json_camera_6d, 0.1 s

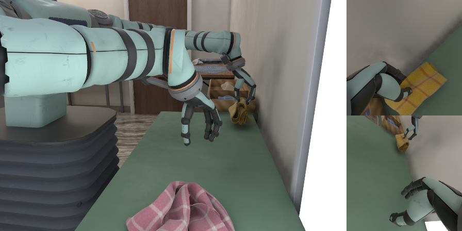R 53 47 558, -4 97 26, 80 -13 59, 46, tips 13 10 104, 18 69 105, 3 69 105. L 230 -45 897, -25 93 26, -96 -28 8, 3, tips 13 -34 103, 18 -49 104, 3 -51 104. Base. Camera 297, -1 -96 -29
{"right": {"position": [0.053, 0.047, 0.558], "rotation": [-0.599, -0.228, 0.768, 0.800, -0.128, 0.586], "gripper": 0.046, "thumb": [0.013, 0.010, 0.104], "index": [0.018, 0.069, 0.105], "middle": [0.003, 0.069, 0.105]}, "left": {"position": [0.230, -0.045, 0.897], "rotation": [-0.143, 0.226, -0.964, -0.958, -0.277, 0.078], "gripper": 0.003, "thumb": [0.013, -0.034, 0.103], "index": [0.018, -0.049, 0.104], "middle": [0.003, -0.051, 0.104]}, "base": [0.000, 0.000, 0.000]}

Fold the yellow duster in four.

{"right": {"position": [0.053, 0.047, 0.557], "rotation": [-0.599, -0.228, 0.768, 0.800, -0.129, 0.586], "gripper": 0.046, "thumb": [0.013, 0.011, 0.104], "index": [0.018, 0.068, 0.105], "middle": [0.003, 0.069, 0.105]}, "left": {"position": [0.226, -0.037, 0.895], "rotation": [-0.142, 0.222, -0.965, -0.957, -0.282, 0.076], "gripper": 0.000, "thumb": [0.014, -0.040, 0.101], "index": [0.017, -0.044, 0.103], "middle": [0.003, -0.049, 0.104]}, "base": [0.000, 0.000, 0.000]}
